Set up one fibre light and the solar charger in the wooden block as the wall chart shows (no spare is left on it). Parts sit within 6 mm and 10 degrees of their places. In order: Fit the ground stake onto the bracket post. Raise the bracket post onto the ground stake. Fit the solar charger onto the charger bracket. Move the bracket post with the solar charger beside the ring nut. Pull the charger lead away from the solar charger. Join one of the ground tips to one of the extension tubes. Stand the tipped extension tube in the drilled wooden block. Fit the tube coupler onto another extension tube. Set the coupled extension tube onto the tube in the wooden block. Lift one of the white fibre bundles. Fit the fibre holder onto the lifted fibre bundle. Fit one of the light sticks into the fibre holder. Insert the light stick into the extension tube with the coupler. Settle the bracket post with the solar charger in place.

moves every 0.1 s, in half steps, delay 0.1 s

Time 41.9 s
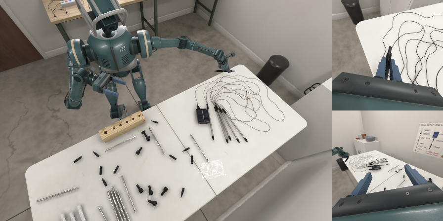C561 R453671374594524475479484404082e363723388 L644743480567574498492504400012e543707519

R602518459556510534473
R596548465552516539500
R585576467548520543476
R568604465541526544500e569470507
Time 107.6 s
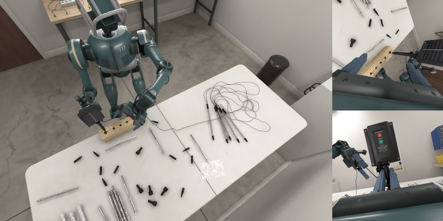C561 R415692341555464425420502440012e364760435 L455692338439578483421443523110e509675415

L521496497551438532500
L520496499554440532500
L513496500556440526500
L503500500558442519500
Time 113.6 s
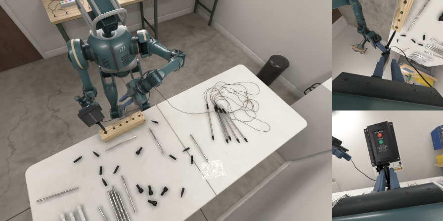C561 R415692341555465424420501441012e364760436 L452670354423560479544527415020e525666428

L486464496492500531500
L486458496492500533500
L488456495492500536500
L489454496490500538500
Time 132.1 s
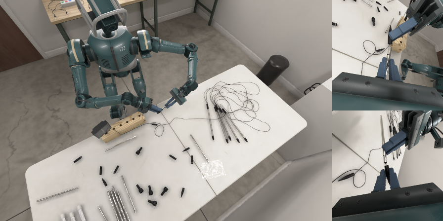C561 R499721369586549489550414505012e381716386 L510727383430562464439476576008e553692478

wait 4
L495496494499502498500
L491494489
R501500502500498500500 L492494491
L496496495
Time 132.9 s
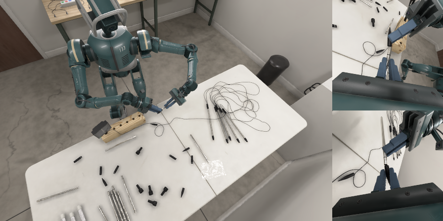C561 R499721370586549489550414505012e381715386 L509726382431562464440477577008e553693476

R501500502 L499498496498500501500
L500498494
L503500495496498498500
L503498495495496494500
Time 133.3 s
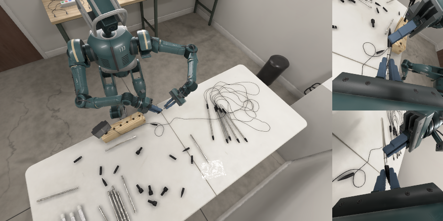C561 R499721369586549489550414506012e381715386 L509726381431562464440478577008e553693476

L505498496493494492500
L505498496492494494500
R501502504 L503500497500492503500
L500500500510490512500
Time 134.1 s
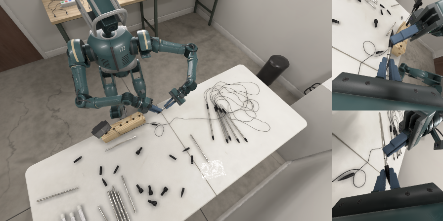C561 R499721369586550489550414505012e381715386 L509726382428558461435464567008e553693478

L495498497499490508500
L493498495488488495500
R502502506 L494498500488484486500
L493496498493486482500
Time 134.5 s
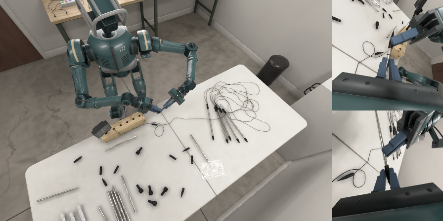C561 R499721370586549490550414506012e381716386 L508726382433558453429469563008e554692482

L497496497497492481500
L499496496500500487500
L499498496501506502500
L498498494505508515500
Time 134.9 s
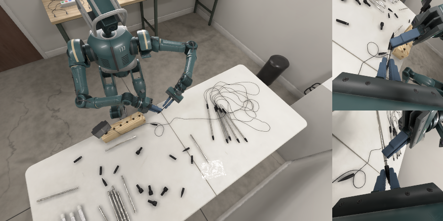C561 R499721370587549490550413505012e381716386 L507725381439562452426475562008e554691482

L499500496503504513500
hold
hold
hold
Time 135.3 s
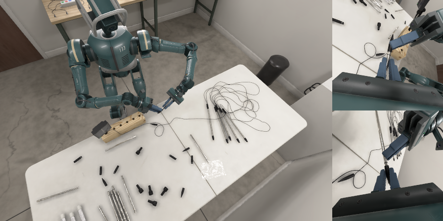C561 R500721370586549490550414506012e382716386 L507725380434560454428470563008e554692480

R500500500
hold
L497498497502504506500
L495494491507508515500
R500500500 L492494488502504506500
L492496491490492479500
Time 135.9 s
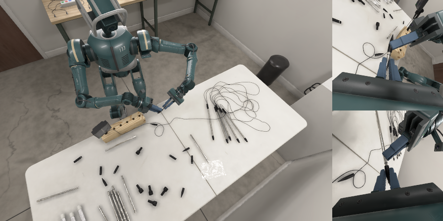C561 R499721370586549489550414506012e382716386 L506725379429557458433464565008e553693477

R500500503 L495496494486490475500
L496494495496502495500
L498498494503508510500
L496498495502506509500
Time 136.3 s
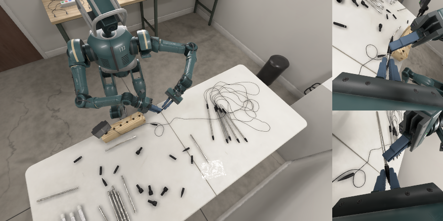C561 R499721369586549488550414505012e381716386 L506725378435561455429472564008e553692477

hold
hold
hold
R506504510503496500500 L495496494497502503500
R507506515503494500500 L492494491
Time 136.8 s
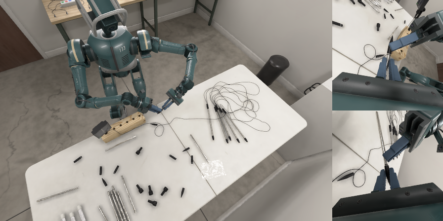C561 R499721369586549489550413505012e381716386 L506724378434560456430471565008e553692477

R511508519 L490492488494500505500
R514510525504492502500 L487490485492496507500
R516510528504490502500 L484486482
R517512533 L482482479
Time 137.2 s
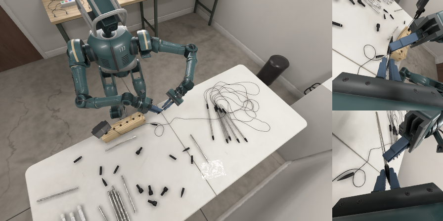C561 R499721369586550489550414506012e382715386 L506725378434560455429470564008e553693477

R517512535506490500500 L482482479493500504500
hold
hold
R519512534
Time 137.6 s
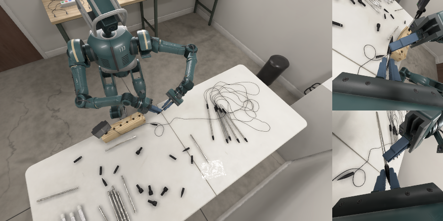C561 R499721369586549489550414505012e381715386 L506725378434560455429470564008e553693476

R513510528504492502500 L487488488493500504500
R510506521503494500500 L493492495496500501500
R506504516503496500500 L497496500
R502504509 L498498501498502501500
R502502506
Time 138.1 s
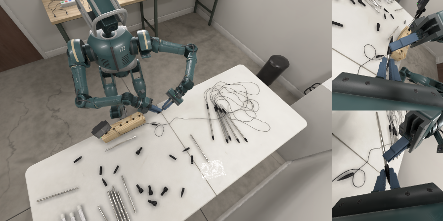C561 R499721369586549489550414505012e381715386 L506725378434560455430471565008e553693477

R501502504500498500500 L499498498
R501502504500498500500
hold
hold
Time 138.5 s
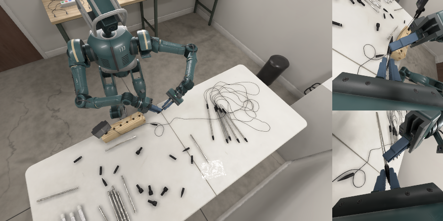C561 R499721369586549489550413505012e381715386 L506725378434560456430471565008e553693477

R501500502 L500498500
R500500500500500500500 L501500502499502498500
R499500498
R497500497 L500502503500500500500
hold
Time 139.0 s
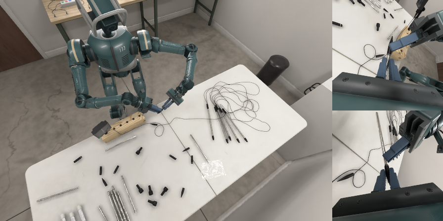C561 R499721369586549489550413505012e381715386 L506724378434561456430471565008e553692477

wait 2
R499500498 L501500502
R500500500500500500528 L500500500
L499498498
hold
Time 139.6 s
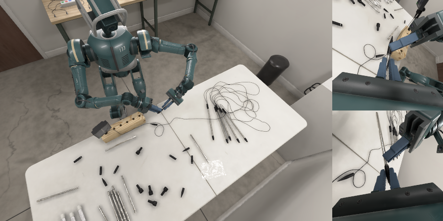C561 R499721369586549489550413505018e381715386 L506724378434561456430471565008e553693477

L500500500
hold
hold
R496498501
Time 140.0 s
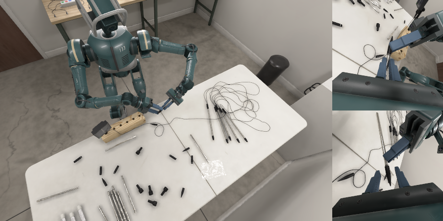C561 R499721369586549489550413505040e381715386 L506724378434561456430471565008e553693477

R480488504
R462478509503500500505
R460474524514506498500
R466476540527512495515 L497498500500500503500e500492497
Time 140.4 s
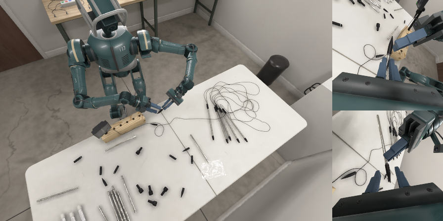C561 R494718371586549490550413503044e376715385 L506724378434561456430471565008e553693477

R460484542543520492500e472536513 L484482493498496513500
R446496533555526490510 L466462485498492525500
R430502513559526489500 L449444481499490538500
R415502494559526489510 L442428476499486548500
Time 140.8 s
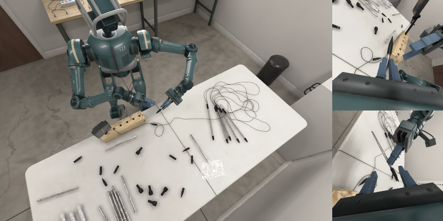C561 R482715379588546493540417462064e367724388 L499717376427548452433460562008e553692476

R409500483559524492500 L445418473503482556500
R409500483559524492510 L451414471507480560500
R408500482559524492500 L461414470509480563500
R408502482557522493500 L471420472512480561500
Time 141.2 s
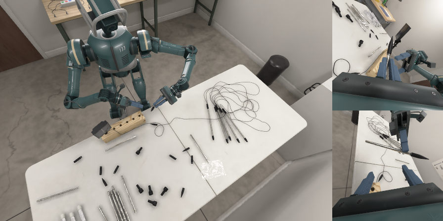C561 R464715376590543495526436427083e350730394 L489701370420520443446435553008e552695473

R409502483559520494500 L482428473517480559500
R409500483560520493500 L488436474522480560500
R416500485556520494500 L495448473527480559500
R426500487549518495500 L499456474530482556500
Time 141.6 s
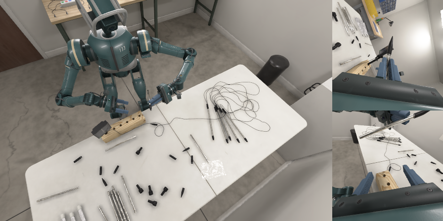C561 R444715372592540499510473404083e334731401 L485686364427494432474410535008e552698471

R440500488539512496500 L503470476531482555500
R454500489530510498500 L506480476534484552500
R475502495517506498500 L507494478537486550500
R492500499506502500500 L504502480542486549500
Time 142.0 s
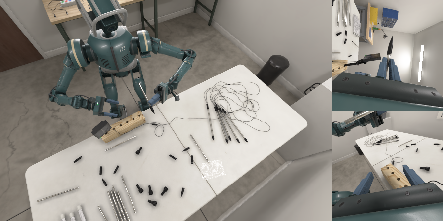C561 R432715370593537500500499400083e326730406 L486680359441485421510401511008e551698469

R500500500 L500516484545488546500
L495524488548490546500
L490534495548492543500
L483542502551492541500
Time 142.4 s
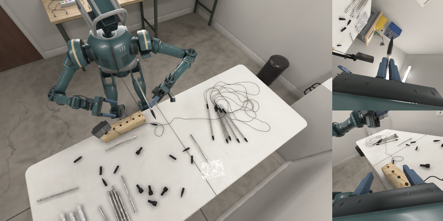C561 R432715370593538500500500400083e326730406 L486684356452494413544412482008e552693467

L477548510554496538500
L470550518555498537500e501466492
L465552527556500534500e500470494
Re504502505 L458556537559504531500
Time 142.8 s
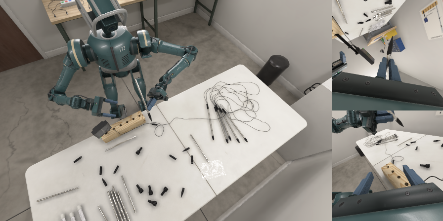C561 R432715370593538500500500400083e326730406 L480696359453518414569446451008e552686466

L448558550560508530500
L444564561562508529500
L447566564558510524500
L455566558548510519500
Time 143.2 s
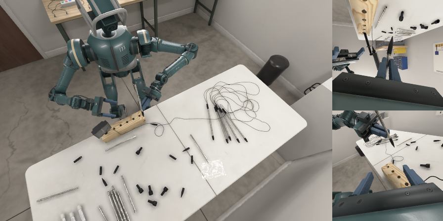C561 R432715370593538500500500400083e326730406 L470707369444539427573483434008e551681465

L473558533528508511500
L490550513
L498528501
L500510500
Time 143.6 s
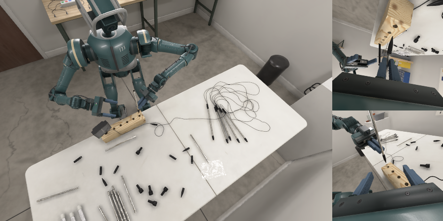C561 R432715370593538500500500400083e326730406 L465719375438547438570499429008e551683463

hold
hold
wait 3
L500508497
L499516493
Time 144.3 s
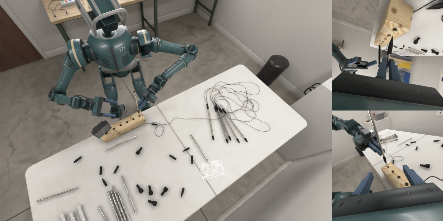C561 R432715370593538500500500400083e326730406 L465720375438547437571499429008e551683463

L499526493
L500528497
L500526500
L500522500e499504496
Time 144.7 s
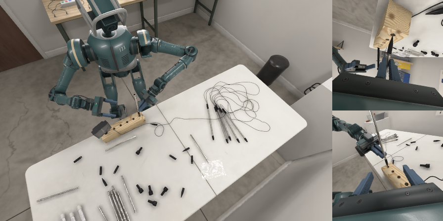C561 R432715370593538500500500400083e326730406 L465726374438547437570499429008e550686462

L500514500e499498496
hold
hold
hold
L500510500
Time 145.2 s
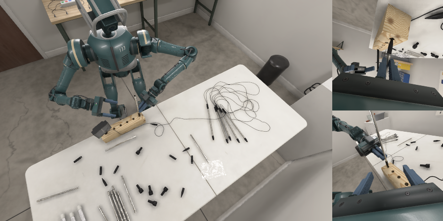C561 R432715370593538500500500400083e326731406 L465727374438547437570499429008e550686461

L500520500
L500526500
L500526500
L500526500
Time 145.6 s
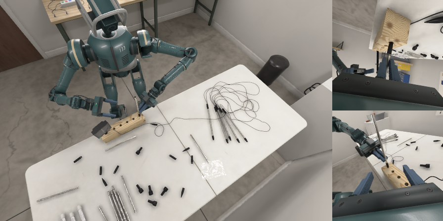C561 R432715370593538500500500400083e326731406 L465732374438547438570499429008e550688461

L500526500
L500526500
L500526500
L500522500
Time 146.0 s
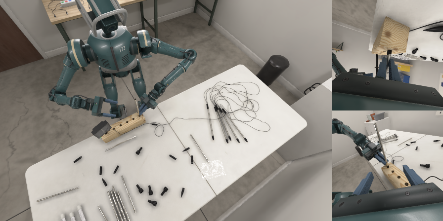C561 R432715370593538500500500400083e326731406 L465737374438547438570499429008e550691460

L502516499
L500510500500498500500
hold
hold
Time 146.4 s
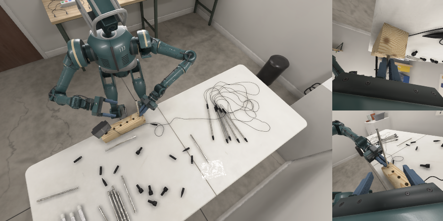C561 R432715370593538500500500400083e326731406 L465739374438547437571499429008e550694461

hold
hold
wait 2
L502502499
L502500499502500499540
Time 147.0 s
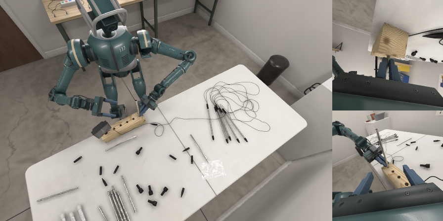C561 R432715370593538500500500400083e326731406 L465739374438547437571499429008e550693461

L500500500500500500540
L500500500500500500538
L500500500
hold
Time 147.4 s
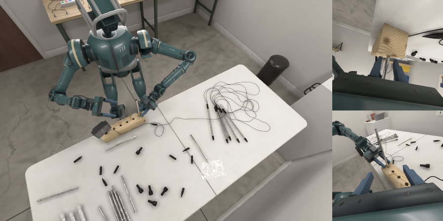C561 R432715370593538500500500400083e326731406 L465739374438547437571499429039e550693460

hold
hold
hold
L503498503
L518486518
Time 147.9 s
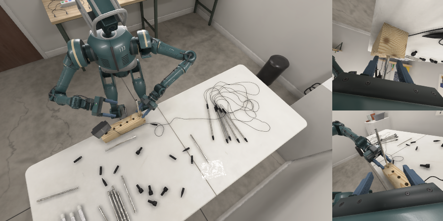C561 R432715370593538500500500400083e326731406 L465739374438547437571499429050e550693461

L536474535
L542468543e518450558
R499502498503500500497 L538470541
R484508493511506506500 L524480524
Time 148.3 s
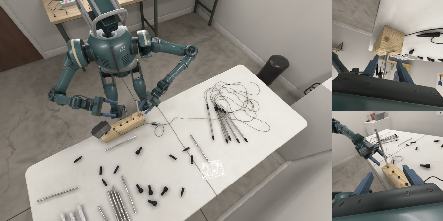C561 R432715370593538500500500400080e326730407 L473733382438547437571499430050e553684472

R464514486523510514496 L508494509
R448516479533516519500
R435520474541522526496
R426524472545528530500
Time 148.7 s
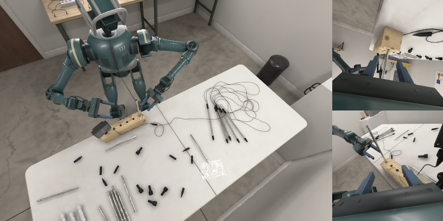C561 R424718367588547500490518402072e320724407 L474732384438547437571499430050e553684474

R419528470547534533495
R414528468547538533500
R416526467546540532496
R413528467544542533500
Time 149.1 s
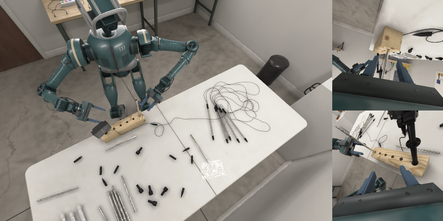C561 R406724360574567499459544420063e313715407 L474732384438547437571499430050e553684474

R414528468539544533495
R414526468536548532500
R413524467534550534495
R413524467532552534500
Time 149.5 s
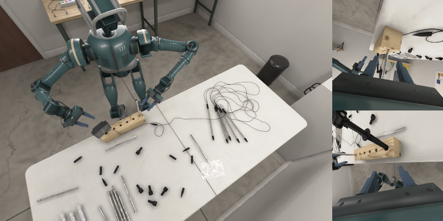C561 R387729353556583498426550454054e310709407 L474732384438547437571499430050e553684474

R413524467527554532495
R413524467525556532500
R413524467522556531496
R412522468517558533500
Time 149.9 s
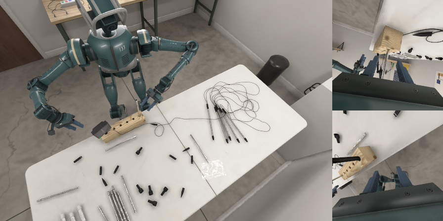C561 R366735345532595498405532504044e309705406 L474732384438547437571499430050e553684474

R413522469515558532496
R413520467510560533500
R413520467507560533500
R412520468503560531500
